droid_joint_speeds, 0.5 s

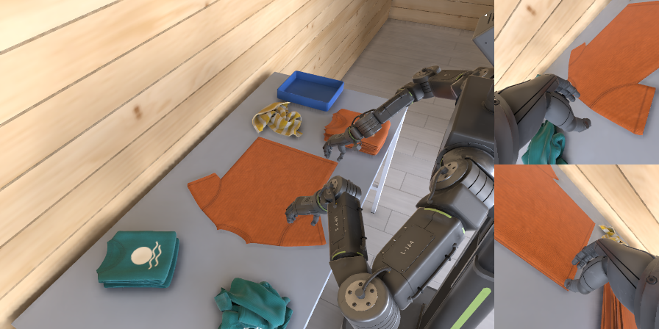R joints 47 54 -81 121 18 -69 78, 450 -172 54, 0 0 -100, 100 1 0, 29, tips 13 18 104, 18 60 105, 3 61 105, -10 61 102, -23 63 92. L joints 35 69 -58 141 28 -76 71, 399 222 144, 0 0 -100, -100 -1 0, 44, tips 13 -11 104, 18 -68 105, 3 -68 106, -10 -68 102, -23 -70 92. Torso joints 772. Base. Camera 169 846 981, 41 -61 -68, -85 -52 -5

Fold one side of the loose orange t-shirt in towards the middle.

[-0.03, -0.02, -0.01, -0.05, -0.04, 0.03, 0.01, 0.64, 0.000, 0.000, 0.000, 0.000, 0.000, 0.000, 0.000, 0.000, 0.000, 0.000, 0.000, 0.000, 0.000, 0.000, 0.000, -0.24, -0.26, -0.24, -0.15, -0.52, 0.00, 0.14, 0.45, 0.000, 0.000, 0.000, 0.000, 0.000, 0.000, 0.000, 0.000, 0.000, 0.000, 0.000, 0.000, 0.000, 0.000, 0.000, 0.000, 0.000, 0.000, 0.000]
